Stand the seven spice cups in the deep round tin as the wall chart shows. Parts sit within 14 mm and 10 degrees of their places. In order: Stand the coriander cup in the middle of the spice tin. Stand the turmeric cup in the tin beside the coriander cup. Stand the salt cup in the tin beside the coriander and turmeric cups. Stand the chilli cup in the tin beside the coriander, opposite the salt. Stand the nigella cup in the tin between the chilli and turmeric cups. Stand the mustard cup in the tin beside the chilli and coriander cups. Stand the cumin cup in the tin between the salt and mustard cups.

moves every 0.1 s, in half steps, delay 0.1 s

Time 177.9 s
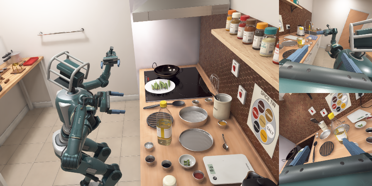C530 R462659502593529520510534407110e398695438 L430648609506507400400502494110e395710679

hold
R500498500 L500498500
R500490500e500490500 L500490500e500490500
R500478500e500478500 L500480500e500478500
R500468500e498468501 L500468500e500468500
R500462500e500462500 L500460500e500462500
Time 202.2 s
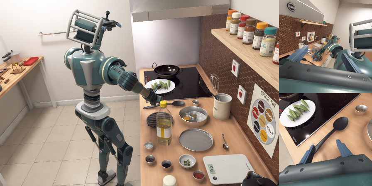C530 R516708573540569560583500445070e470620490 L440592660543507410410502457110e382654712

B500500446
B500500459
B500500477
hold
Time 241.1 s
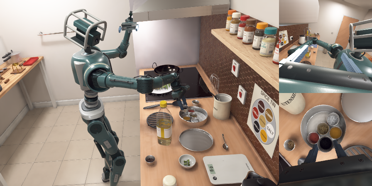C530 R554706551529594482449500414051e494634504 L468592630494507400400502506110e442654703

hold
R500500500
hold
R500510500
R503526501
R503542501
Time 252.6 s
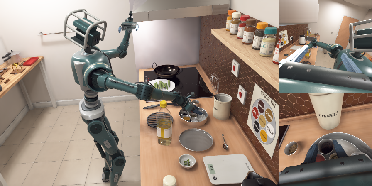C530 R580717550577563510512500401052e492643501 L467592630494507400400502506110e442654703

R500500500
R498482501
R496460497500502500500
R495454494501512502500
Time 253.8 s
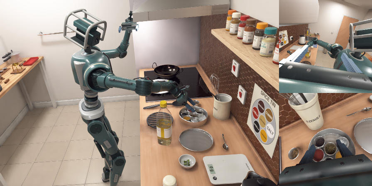C530 R569705546567572482474500403070e492635501 L468592630494507400400502506110e442654703

R502496580501476506500
R514504599500470500500
R521506604500470496500
R533508598498484492500
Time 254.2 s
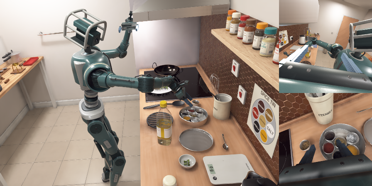C530 R568704561565575491486500401070e496634508 L468592630494507400400502506110e442654703

R546508589499502489500e532516596
R543508568501512488500e526512593
R532506544500512491500e513514568
R518504522500508496500
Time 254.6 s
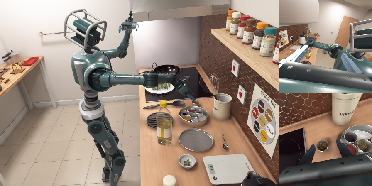C530 R576706580570571492489500401070e502637526 L468592630494507400400502506110e442654703

R510502511
hold
hold
hold
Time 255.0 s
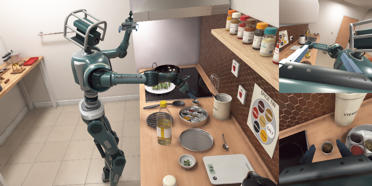C530 R579706583571570489485500401070e503639531 L468592630494507400400502506110e442654703

hold
hold
R503514501
R507530501500500500493
R509544500
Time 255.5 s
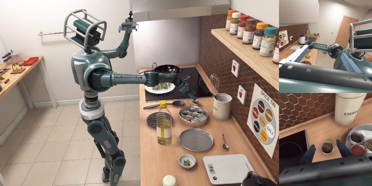C530 R579708583571570489485500401070e503640532 L468592630494507400400502506110e442654703

R512548501
R511542499
R509528500
R504514500
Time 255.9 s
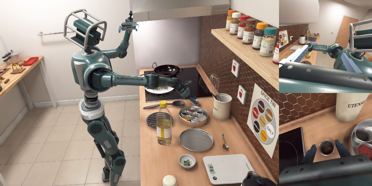C530 R582718583571570489485500401063e503646535 L468592630494507400400502506110e442654703

hold
hold
R500498500500500500481
hold
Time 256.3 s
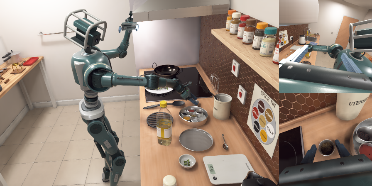C530 R582719583571570489485500401063e502647536 L468592630494507400400502506110e442654703

hold
hold
hold
hold
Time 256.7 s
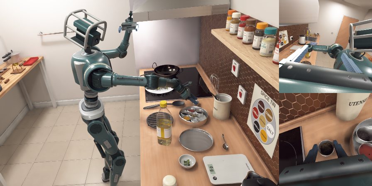C530 R582719583571570489485500401052e502647536 L468592630494507400400502506110e442654703

hold
R500480500
R501458497
R497438486500506500500
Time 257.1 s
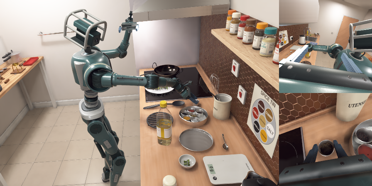C530 R582716583571569489485500401052e503646535 L468592630494507400400502506110e442654703

R494432471500510500500
R492444459500514500500e498460467
R488464447500516500500
R484482427500518500500
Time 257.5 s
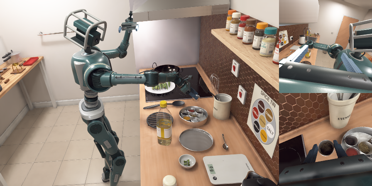C530 R581703576570569484477500403052e502638529 L468592630494507400400502506110e442654703

R483494407500520500500
R482500397500522500500
R486502396500522500500
R494508402500522500500
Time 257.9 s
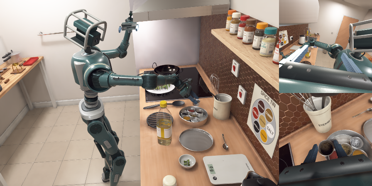C530 R577702557567569474463500407052e500636517 L468592630494507400400502506110e442654703

R502514409500520500500e486500464
R507516431500514500500
R509512452500508500500
R507508474
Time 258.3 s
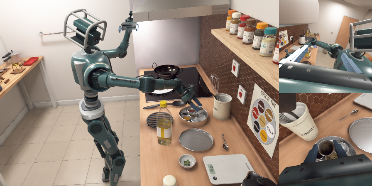C530 R577704540563569466452500412052e496636509 L468592630494507400400502506110e441654703

R503502489500502500500
R501500497
hold
R500500500
hold
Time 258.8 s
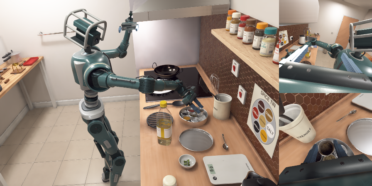C530 R578705537563569465451500413052e496637508 L468592630494507400400502506110e441654703

R502502499
R513512495
R522526491500502500500
R519542492
R510550497
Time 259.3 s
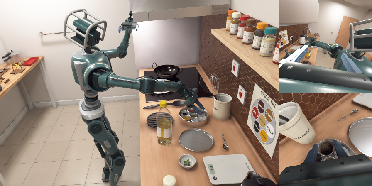C530 R581709536562570464450500414052e497639509 L468592630494507400400502506110e441654703

R504542500
R500528500
R500514500
hold
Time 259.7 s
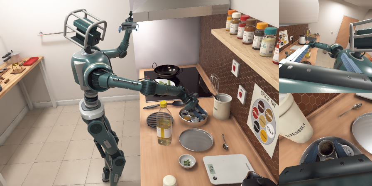C530 R582717535562569464450500414052e498643512 L468592630494507400400502506110e441654703

hold
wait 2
R500500500500500500510
R500500500500500500505
hold
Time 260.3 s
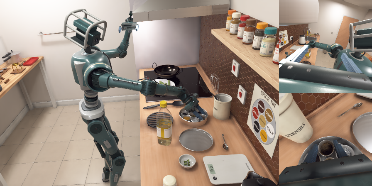C530 R582717535562569464450500414056e498644513 L468592630494507400400502506110e441654703

hold
R498498501
R493484504
R486466507
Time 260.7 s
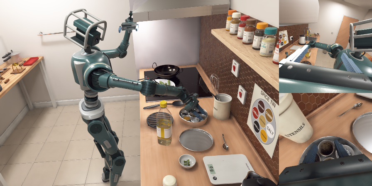C530 R582717535562570464450500414057e498644513 L468592630494507400400502506110e441654703

R468448517500498500500
R452440525500496500518
R438436533500494500500e485460467 Le500502500
R426440536498490501526e483464468
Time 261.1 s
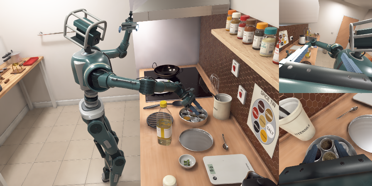C530 R575707539563569465451500413059e496638507 L468592630494507400400502506110e441654703

R418444538498488501500e480466466
R416450537500486500500
R420456533501488502500
R427460529501490502500
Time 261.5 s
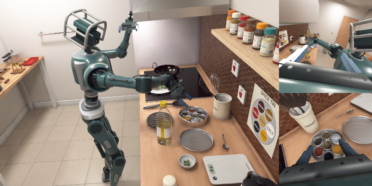C530 R559695547566569471459500409085e492631500 L468592630494507400400502506110e442654703

R443468525500492500500
R462480518500494500500
R481490508
R494498501
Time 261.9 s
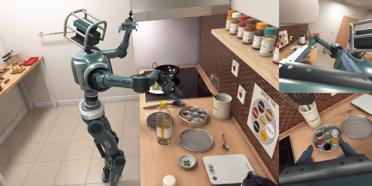C530 R547688552568569475465500406085e489629497 L468592630494507400400502506110e442654703

hold
hold
hold
hold
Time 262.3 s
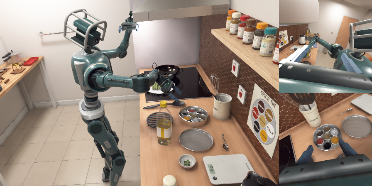C530 R546687553568569475466500406085e489629497 L468592630494507400400502506110e442654703

hold
hold
hold
hold
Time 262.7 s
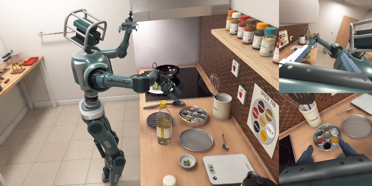C530 R546687553568569475466500406085e489629497 L468592630494507400400502506110e442654703

done
